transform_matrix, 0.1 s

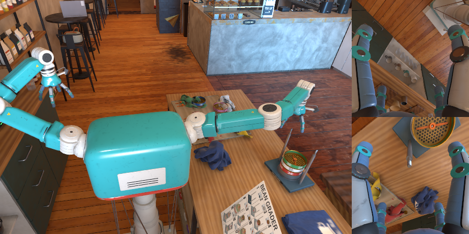R 88 -821 318, 0 1 -100, -22 98 1, 126, tips 0 -73 123, 73 0 123, 0 72 123, -72 0 123. L 332 374 462, 0 0 -100, 0 -100 0, 126, tips 0 73 123, 73 0 123, 0 -73 123, -73 0 123. Base. Camera -758 7 1073, 79 -18 -59, -21 -98 2
right matrix: -0.975 -0.221 -0.002 0.088 -0.221 0.975 0.006 -0.821 0.001 0.006 -1.000 0.318; gripper: 0.126; thumb: 0.000 -0.073 0.123; index: 0.073 0.000 0.123; middle: 0.000 0.072 0.123; ring: -0.072 0.000 0.123
left matrix: 1.000 0.001 0.002 0.332 0.001 -1.000 -0.002 0.374 0.002 0.002 -1.000 0.462; gripper: 0.126; thumb: 0.000 0.073 0.123; index: 0.073 0.000 0.123; middle: 0.000 -0.073 0.123; ring: -0.073 0.000 0.123
base: 0.000 0.000 0.000

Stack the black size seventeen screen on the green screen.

right matrix: -0.998 -0.064 -0.001 0.130 -0.064 0.998 0.006 -0.800 0.000 0.006 -1.000 0.294; index: 0.072 0.000 0.123; ring: -0.073 0.000 0.123
left matrix: 1.000 0.001 0.000 0.333 0.001 -1.000 -0.002 0.374 0.000 0.002 -1.000 0.462
